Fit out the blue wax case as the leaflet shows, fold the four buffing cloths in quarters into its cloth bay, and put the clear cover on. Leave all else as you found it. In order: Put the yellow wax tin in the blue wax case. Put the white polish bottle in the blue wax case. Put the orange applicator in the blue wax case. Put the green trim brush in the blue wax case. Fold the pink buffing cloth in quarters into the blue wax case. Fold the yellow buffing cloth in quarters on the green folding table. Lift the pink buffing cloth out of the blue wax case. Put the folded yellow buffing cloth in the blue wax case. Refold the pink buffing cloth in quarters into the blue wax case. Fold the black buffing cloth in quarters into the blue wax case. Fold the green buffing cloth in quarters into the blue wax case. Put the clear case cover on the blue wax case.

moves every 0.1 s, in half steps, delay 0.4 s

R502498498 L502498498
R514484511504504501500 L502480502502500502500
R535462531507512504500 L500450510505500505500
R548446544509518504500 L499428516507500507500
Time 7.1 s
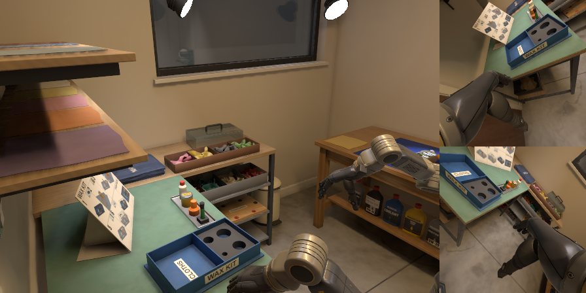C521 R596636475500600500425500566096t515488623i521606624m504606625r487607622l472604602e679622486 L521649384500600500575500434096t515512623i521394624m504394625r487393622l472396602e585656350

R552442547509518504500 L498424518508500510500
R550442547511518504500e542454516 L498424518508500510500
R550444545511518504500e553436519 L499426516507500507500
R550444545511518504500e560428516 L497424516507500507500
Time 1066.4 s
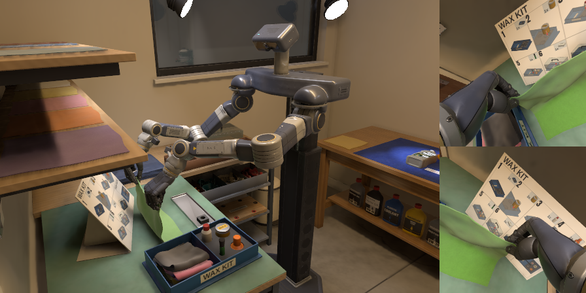C521 R405650545508599489417501444000t516538625i525549625m505548626r490543556l478541551e467627625 L438650494496600508587500549000t514461625i524451625m504453626r490457556l478458551e536588473

R484524489 L486522489
R484520489 L487522491
R489514492 L489516494
R493510495 L493508496
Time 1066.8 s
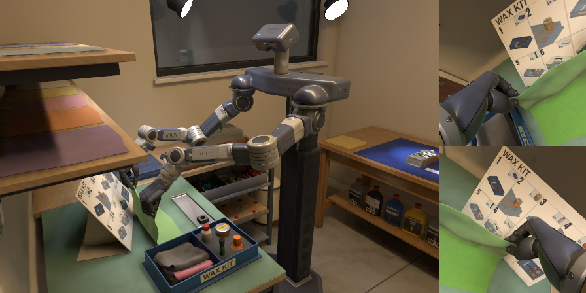C521 R400656542508599489417501444000t516538625i525549625m505548626r490543556l478541551e466626622 L433656491496600508587500549000t514461625i524451625m504453626r490457556l478458551e533591476

L500504498
hold
hold
L502498500
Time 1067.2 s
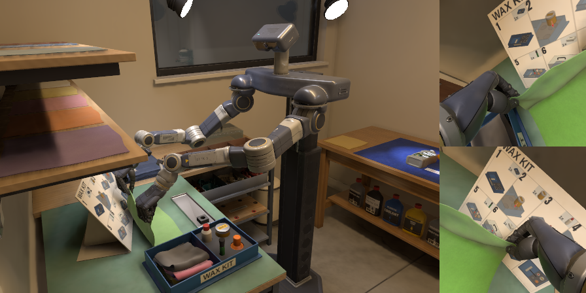C521 R397660540508599489417501444000t516538625i525549625m505548626r490543556l478541551e465625619 L431660490496600508587500549000t514461625i524451625m504453626r490457556l478458551e532593478

hold
hold
hold
hold
hold
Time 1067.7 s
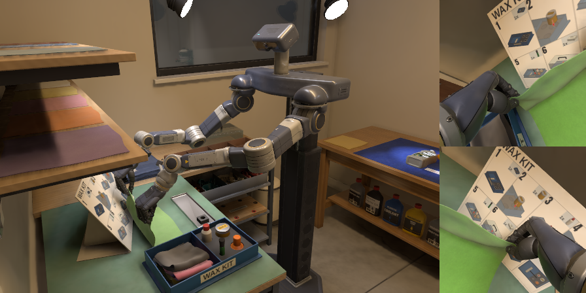C521 R397660540508599489417500444000t516538625i525549625m505548626r490543556l478541551e465625619 L431660490496600508587500549000t514461625i524451625m504453626r490457556l478458551e532594478

R507504504 L507504504
R511510506500500502500 L513510507500500502500
R516516511497500504500e513514517 L518516512497500504500
R520522514497500505500e518520522 L520520512497500505500
R520522514497500505500 L522522514497500505500
R520524514497500504500 L522524514497500505500
R518522512497500504500 L520522512e509508496
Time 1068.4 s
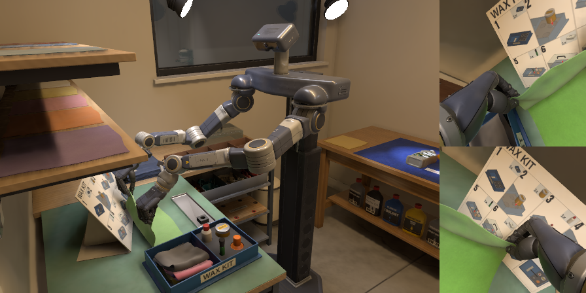C521 R399662542507599488417499444000t516538625i525549625m505548626r490543556l478541551e467628621 L432662491495600507587501549000t514461625i524451625m504453626r490457556l478458551e533595477

R518522512497500505500 L520522510497500504500
R518520512497500505500 L520520512497500505500
R520522514497500504500 L522522514
R522522514497500504500 L522522514497500504500
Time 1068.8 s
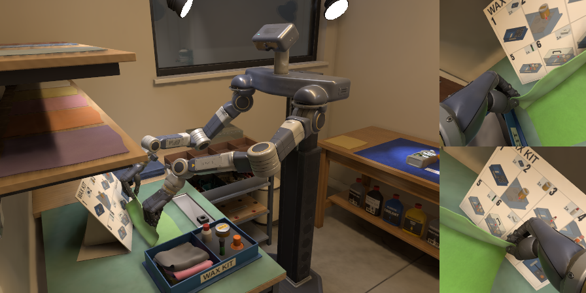C521 R402667544504599486417495445000t516538625i525549625m505548626r490543556l478541551e472633625 L436667494491599505587506549000t514461625i524451625m504453626r490457556l478458551e536597476

R520522514497500505500 L522524514497500505500
R518522514497500505500 L522522514497500505500
R518520512 L522522514497500505500
R520520512497500504500 L522520512497500505500e508516502
